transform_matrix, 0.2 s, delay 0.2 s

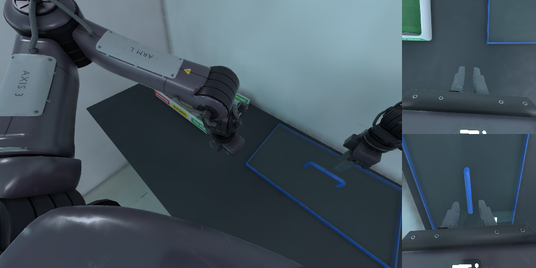R 491 -361 945, 0 1 -100, -91 42 0, 38. L 415 21 969, 26 -14 -96, -50 -86 -1, 16. Base. Camera 123 16 1409, 58 20 -79, 31 -95 -1
right matrix: -0.423 -0.906 0.000 0.491 -0.906 0.423 0.006 -0.361 -0.005 0.003 -1.000 0.945; gripper: 0.038
left matrix: 0.826 -0.502 0.257 0.415 -0.481 -0.865 -0.143 0.021 0.294 -0.006 -0.956 0.969; gripper: 0.016
base: 0.000 0.000 0.000

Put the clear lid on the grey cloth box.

right matrix: -0.422 -0.906 -0.003 0.494 -0.906 0.422 0.001 -0.357 0.000 0.003 -1.000 0.945
left matrix: 0.827 -0.502 0.254 0.418 -0.480 -0.865 -0.148 0.025 0.293 0.000 -0.956 0.967
base: 0.001 0.001 0.001
